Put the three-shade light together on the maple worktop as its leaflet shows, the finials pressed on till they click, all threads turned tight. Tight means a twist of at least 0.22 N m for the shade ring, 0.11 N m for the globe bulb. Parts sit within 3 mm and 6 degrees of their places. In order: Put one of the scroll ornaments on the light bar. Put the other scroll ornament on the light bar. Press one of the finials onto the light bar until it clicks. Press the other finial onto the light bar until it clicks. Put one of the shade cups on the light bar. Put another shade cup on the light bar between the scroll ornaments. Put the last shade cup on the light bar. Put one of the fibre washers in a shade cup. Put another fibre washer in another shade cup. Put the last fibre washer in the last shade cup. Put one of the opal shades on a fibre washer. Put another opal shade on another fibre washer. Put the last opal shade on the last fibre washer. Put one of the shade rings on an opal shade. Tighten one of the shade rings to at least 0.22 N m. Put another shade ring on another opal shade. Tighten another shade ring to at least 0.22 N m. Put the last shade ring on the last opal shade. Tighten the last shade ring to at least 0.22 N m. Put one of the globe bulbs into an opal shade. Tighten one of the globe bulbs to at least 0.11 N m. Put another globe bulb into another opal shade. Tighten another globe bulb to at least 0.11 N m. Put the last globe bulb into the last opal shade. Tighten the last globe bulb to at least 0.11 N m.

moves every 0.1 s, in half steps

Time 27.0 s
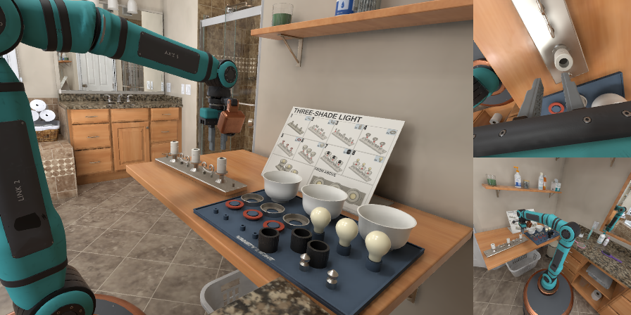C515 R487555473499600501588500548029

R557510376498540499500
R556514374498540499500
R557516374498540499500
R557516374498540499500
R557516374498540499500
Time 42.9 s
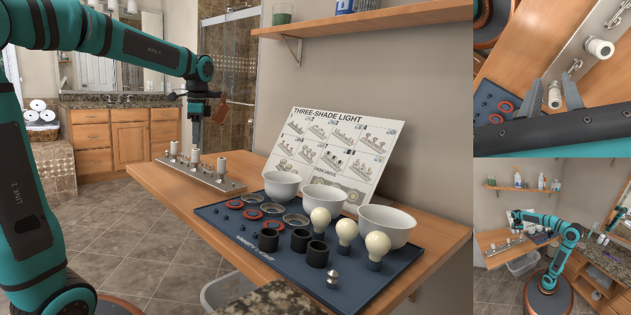C515 R467551484499600501497499600030

R570512381498508498500
R571512382498508498500
R571512382498508498500
R572510383498508498500
R572510382498508498500
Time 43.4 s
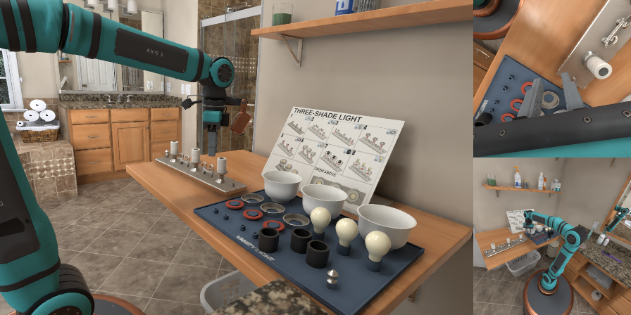C515 R484554456499600501504499600030

R571512383498508498500
R572512382500508498500
R572512383500508498500
R573512382498508498500
R572512383498508498500
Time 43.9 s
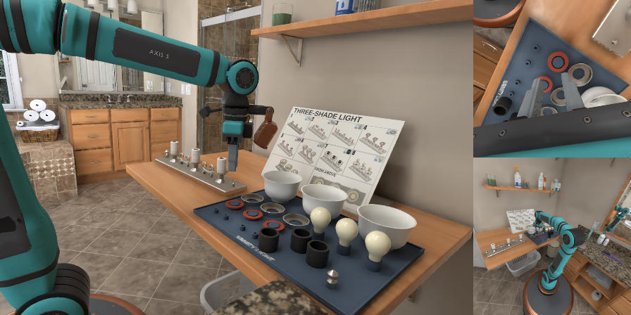C515 R500557431499600501511499599030

R572512382498508498500
R573510383498508498500
R573510382498508498500
R572512383498508498500
R571512382498508498500
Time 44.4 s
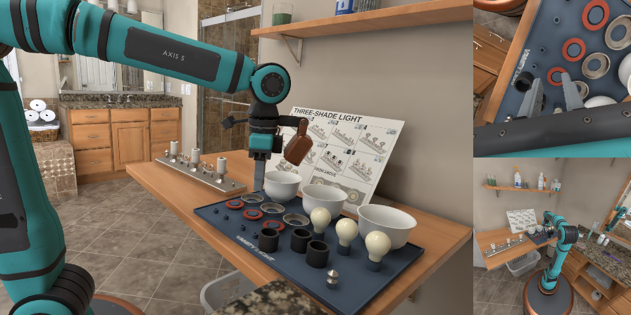C515 R516560406500600501517499599030

R571512383498508498500
R572510381498508500500
R573512382498508500500
R574512383498508498500
R571516384498508498500
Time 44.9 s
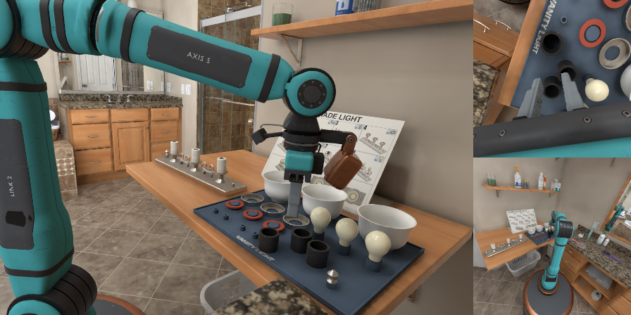C515 R531563381499600501523499597030

R567518390498508499500
R557526406
R548530423498506499500
R533530447
R521524465
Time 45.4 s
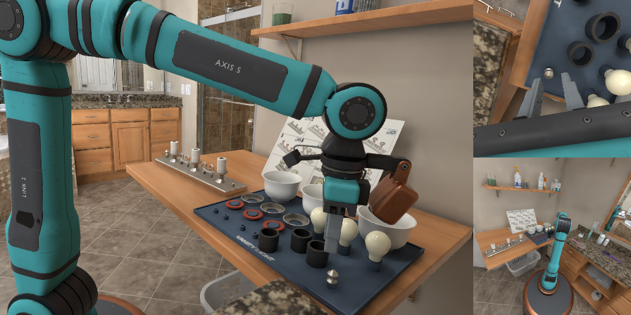C515 R543568361500600501528499596030

R510514483
hold
hold
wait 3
R499498502
R497498505
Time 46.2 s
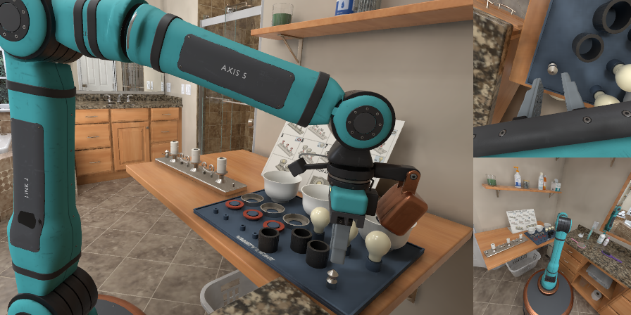C515 R545570359500600500528500596030

hold
R497496503
hold
hold
R498514501
R498532501
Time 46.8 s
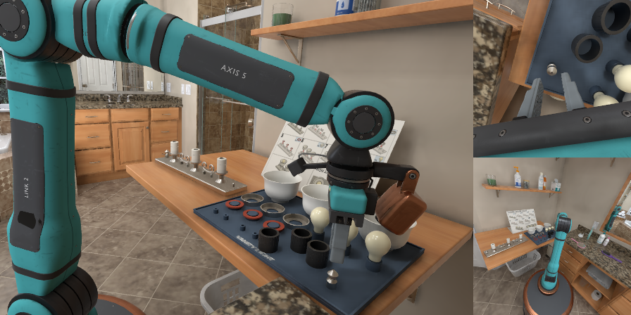C515 R544571359500600500528500596030

R498550501
R498556501
R498552501
R498544501
R496532501
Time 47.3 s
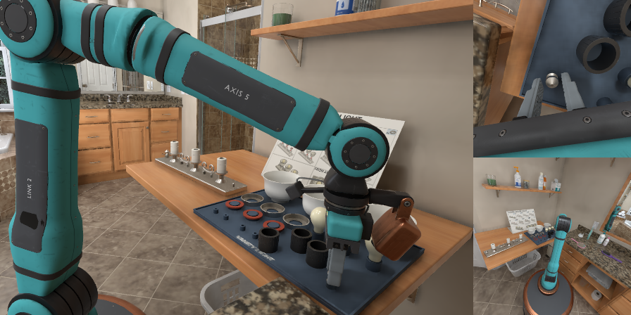C515 R545582359500600500528500596030

R499520502
R499508502
hold
hold
R498498501500500500471
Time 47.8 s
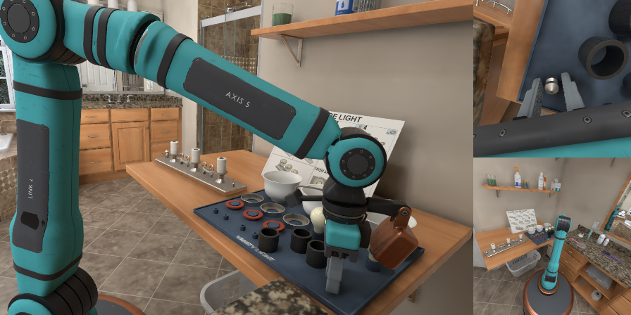C515 R545585359500600500528500596030

hold
hold
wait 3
R495478504500502500500
R495458510
R486428525500506500500
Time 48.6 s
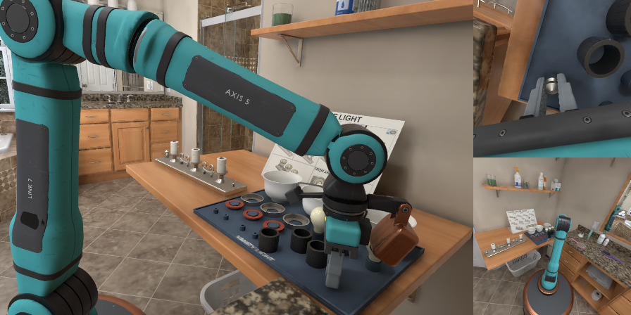C515 R544583360500600500529500596017

R482412543500510500500
R470416568500516500500
R462432590500522500500
R455458607500526500500
R450478619500528500500
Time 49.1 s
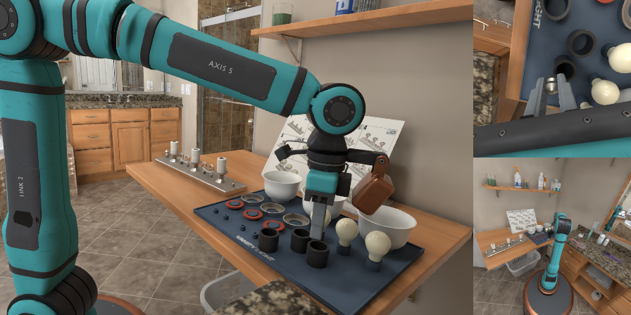C515 R538567374500600500540500591017

R447492624501530502500
R445498628501532502500
R447502627503532501500
R445504628502532499500
R446506627502530499500
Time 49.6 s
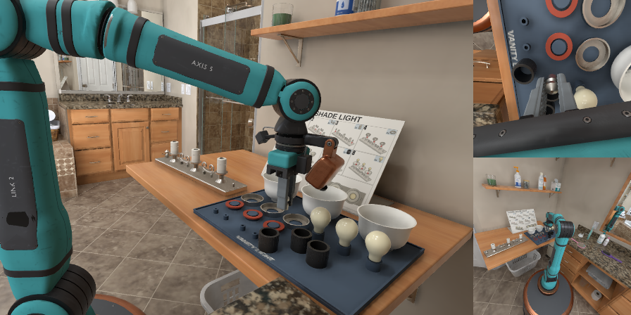C515 R527567402500600499561500580017

R446506627501530502500
R446506626501530502500
R448506626503532500500
R446508627503532500500
R445508626503532500500
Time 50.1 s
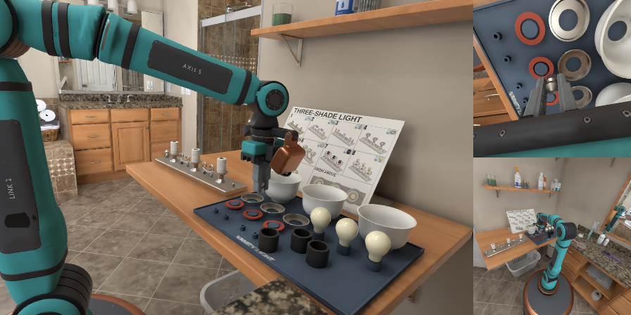C515 R517568426500600499576500565017

R446508626502530501500
R446506627502530501500
R448506624502530501500
R450506620502530501500
R457510604502526501500
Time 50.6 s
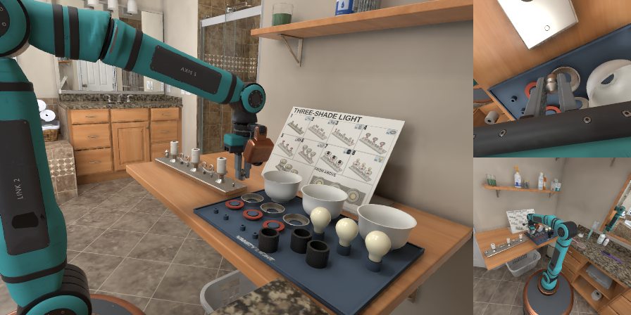C515 R505570456500600499590500544017

R464514587502522501500
R473516562502516501500
R482514540502510501500
R490510520
hold
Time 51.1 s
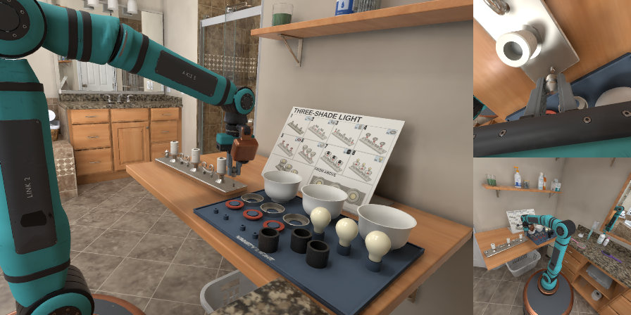C515 R499573469500600500594500533017

hold
hold
R498498499
hold
hold
R499498497
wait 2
R501510498
R500522500
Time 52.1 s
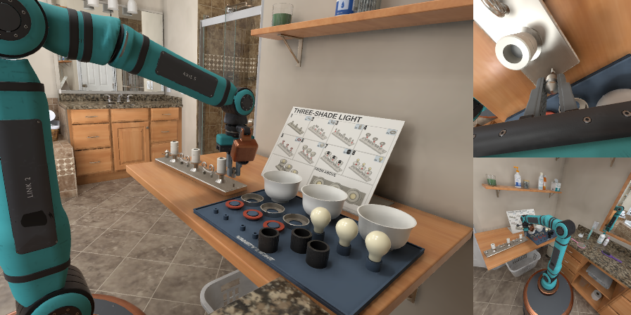C515 R499574470500600500594500533017

R500528500
R500526500
R500518500
R498514499
hold
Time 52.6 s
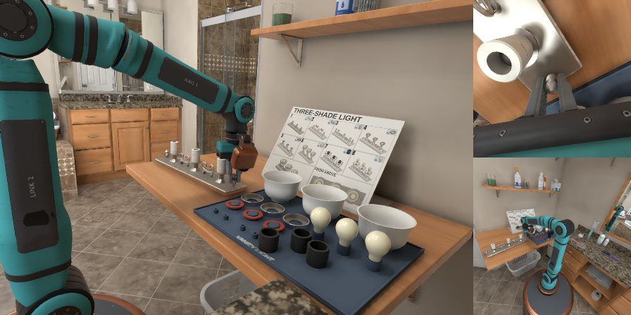C515 R500580470499600500594501533018

R499504497
hold
hold
hold
R498508499
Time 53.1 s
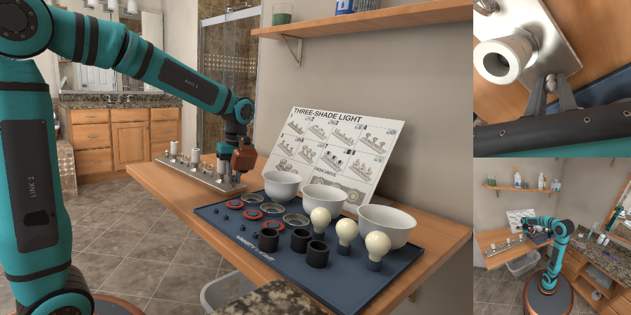C515 R500580470500600500594500533017

R498520499
R498526499
R498524499
R499524497
hold
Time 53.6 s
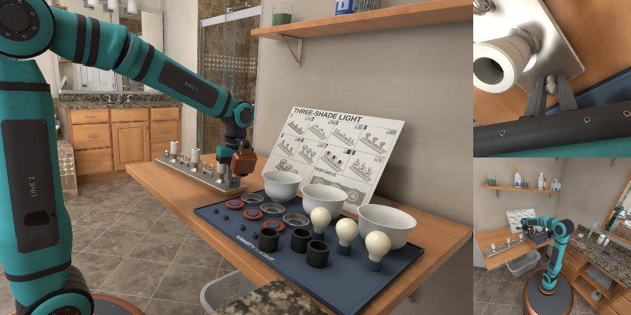C515 R500583470500600500594500533018

hold
R499508497
R498502499
R498496499
R498494499
R499492497
hold
hold
R499492497500500500512
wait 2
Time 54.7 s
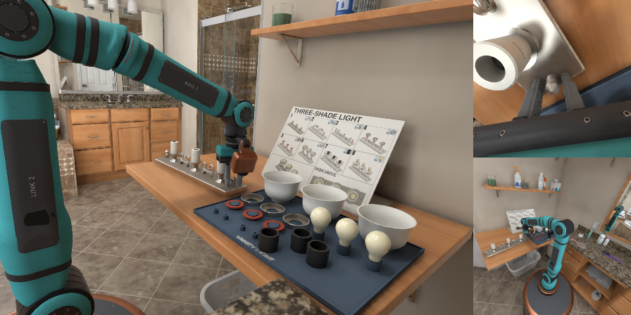C515 R500582470500600500594500533030

hold
R498488499
R498468499
R499442497
R501418496500502500500
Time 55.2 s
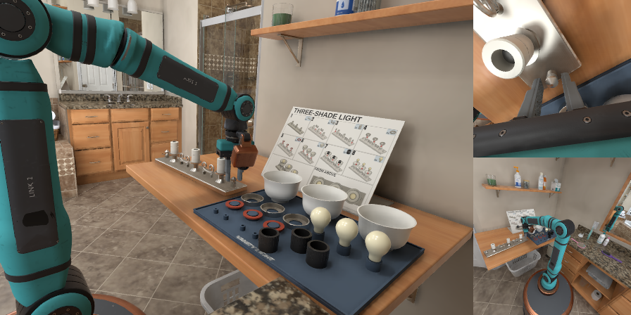C515 R500576470500600500594500533030

R508410484500506500500
R519418469500512500500
R538436445500520500500
R554454423500530500500
R569470403500538500540
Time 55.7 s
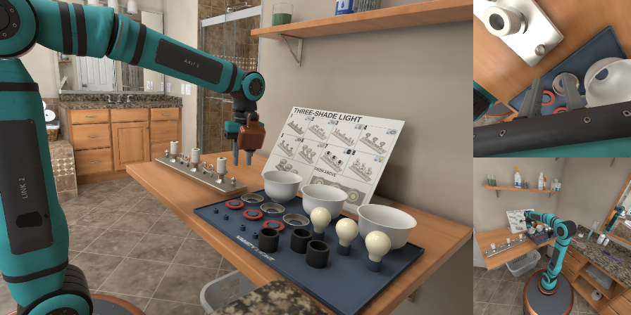C515 R507562460500600501598500520030

R575484392500542500540
R576500389498544500540
R574514393498542500540
R566530405498538498540
R552542423498530498520
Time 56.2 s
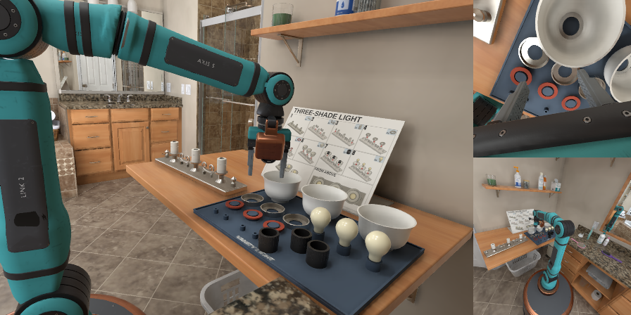C515 R523564438499600501599501489077

R536546445498522498500
R522540465498514498500
R511528482
R505514491
hold
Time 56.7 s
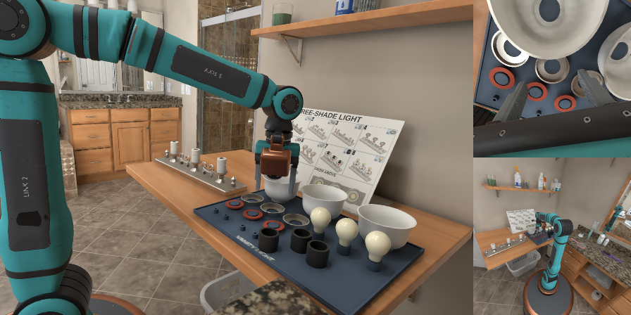C515 R527571432500600500598500481077

R500498498500500500500
hold
hold
R498516500
R498532500
R498550500
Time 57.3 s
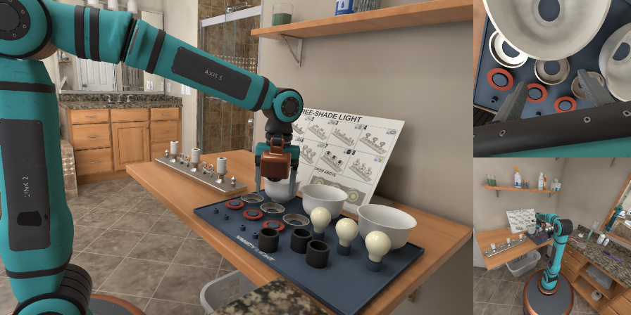C515 R527573432500600500598500481077

R498556498
R498554498
R498544498
R498532500
R498520500
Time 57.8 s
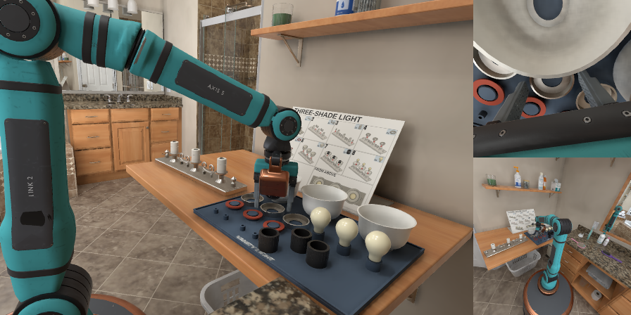C515 R527584432500600500598500481077

R498510500
hold
hold
R498498498500500500460
R500498498500500500460
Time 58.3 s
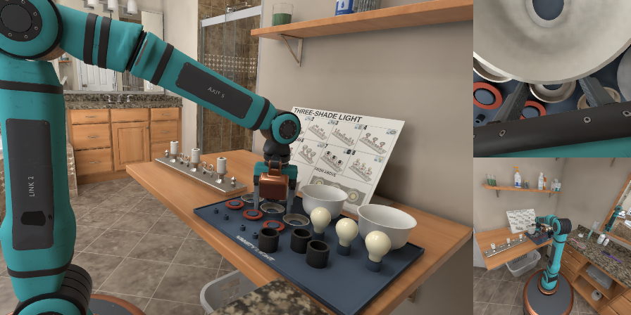C515 R527586432500600500598500481071

R500498498500500500460
R498498500500500500490
R498498500500500500490
R498498500500500500490
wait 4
R496478499
R493454497
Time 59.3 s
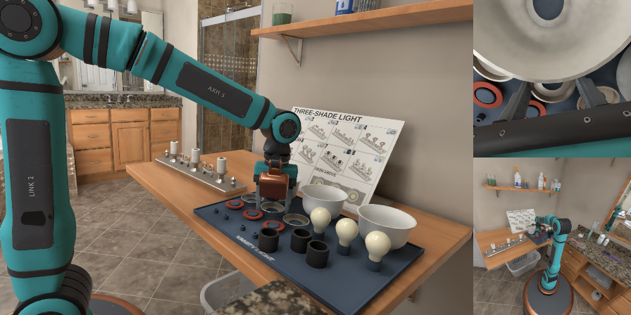C515 R527584432500600500598500481066

R491420498
R491396498
R489378504500498500500
R486374511500494500500
R476386525500488500500
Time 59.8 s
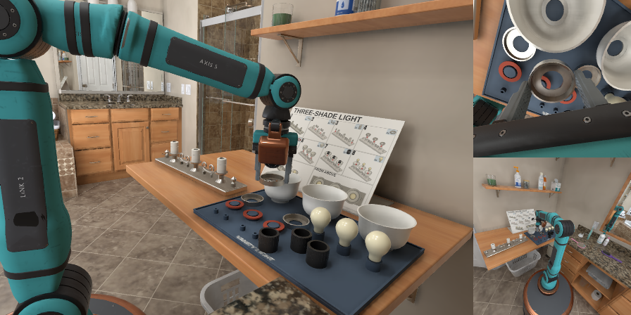C515 R525561432500600500599500483066

R463406541500480500500
R444432566500470500500
R428452584500462500500
R417466597502456502500
R414474602502452502500
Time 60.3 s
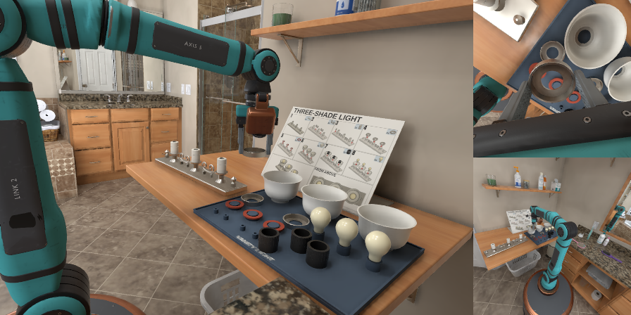C515 R511549448500600499600500508066

R413480602502452502500
R413482602502452500500
R412484603502452500500
R411488604502452501500
R410492604502452501500
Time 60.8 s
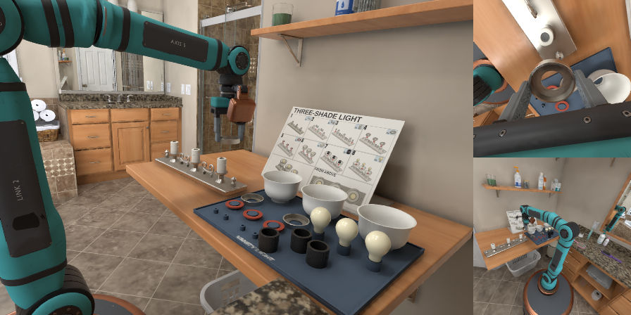C515 R493545471501600499590500543066

R411496603502452501500
R410498602502452501500
R411500602502452501500
R412500601502452501500
R412498604502452501500
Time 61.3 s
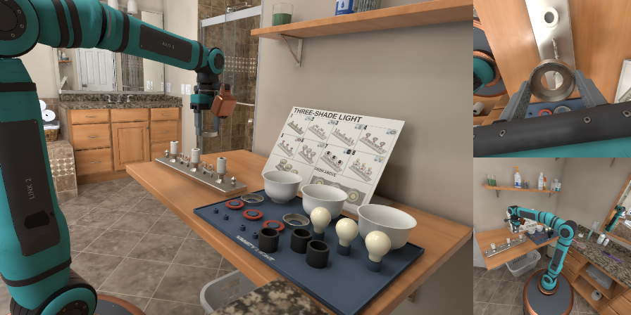C515 R474545493501600499569500572066

R414498603501452501500
R413500604501452501500
R412500602501452502500
R412500603501452502500
R410502602501452502500
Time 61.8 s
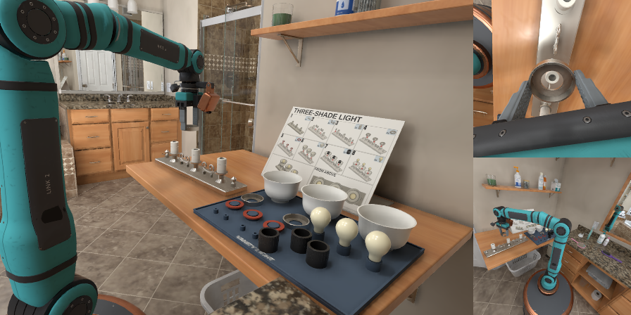C515 R455545516501600499539500592066

R412506600501454502500
R418520595501456502500
R427534585502460501500
R445550564502470501500
R462558541502480502500
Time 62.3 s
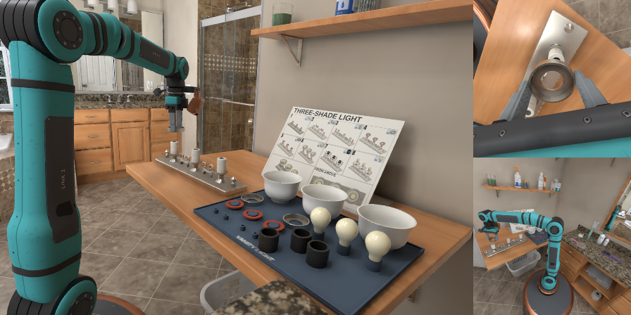C515 R440552534500600500510500599066

R480554520
R491544509
R496524502
hold
hold
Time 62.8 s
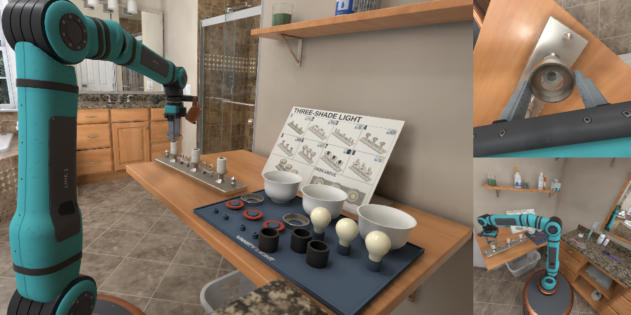C515 R438559537500600500508500600066

hold
hold
hold
R500496496
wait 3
R498508496
R498518496
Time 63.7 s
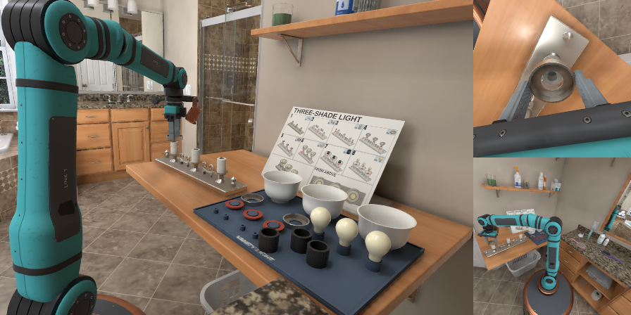C515 R438560536500600500508500600066

R498522496
R500518498
hold
R500502498
R498498498
R498498498
hold
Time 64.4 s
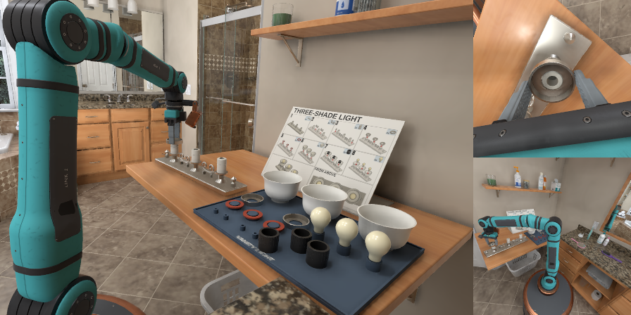C515 R438563536500600500508500600066

R498500498
R498516498
R498534498
R500546498
R500546498
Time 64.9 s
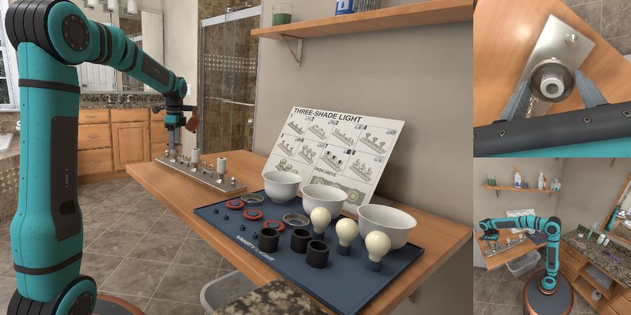C515 R438570536500600500508500600066

R500536496
R498526496
R498512498
hold
hold
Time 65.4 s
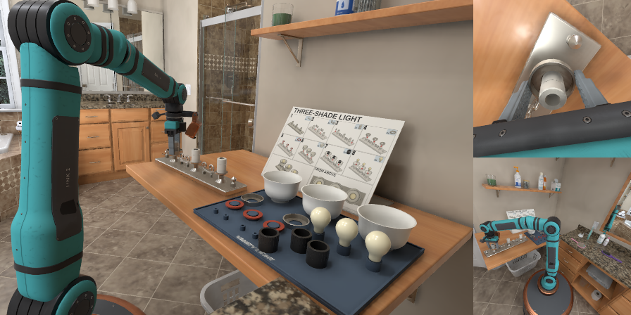C515 R438574536500600500508500600066

R500498498500498500511
hold
hold
hold
R498494498
R498478496
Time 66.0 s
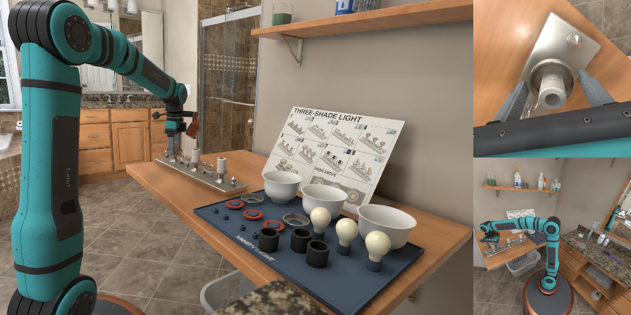C515 R438574536500600500507500600077

R502456494500498500500
R509428487500492500500
R518412477500484500500
R530414462500474500500
R539426449500464500500
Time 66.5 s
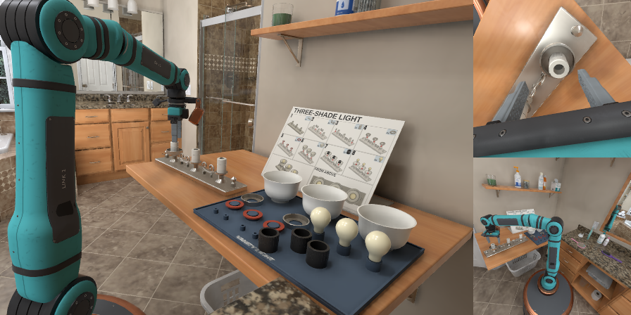C515 R442559532500600500496500600077

R547450441500458500500
R551470437500454500500
R551486436500454498500
R550494435500454498500
R550496433501454498500
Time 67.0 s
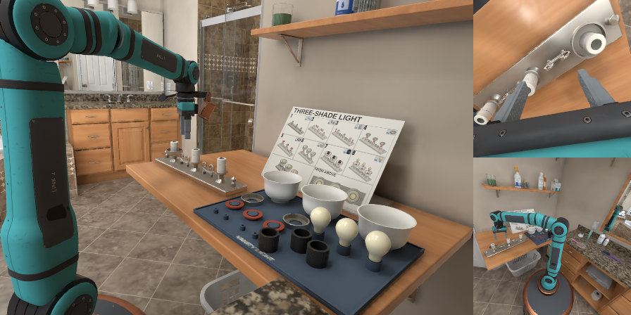C515 R453554519500600500463500593077

R551496436500454500500
R551498435500454500500
R553498435500452500500
R550496435500452500500
R552496436498454499500
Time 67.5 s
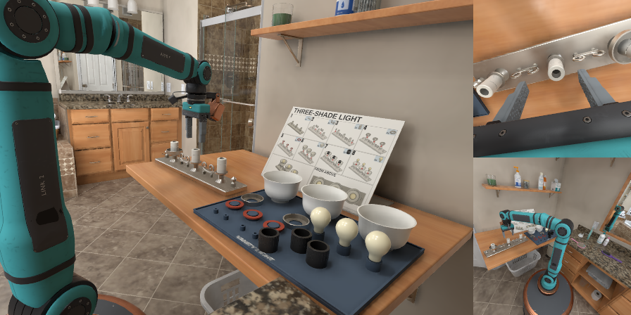C515 R465554505499600500432499574077

R550498435498454499500
R552498436500454497500
R552498435501454499500
R551496436500454500500
R551498435500454500500
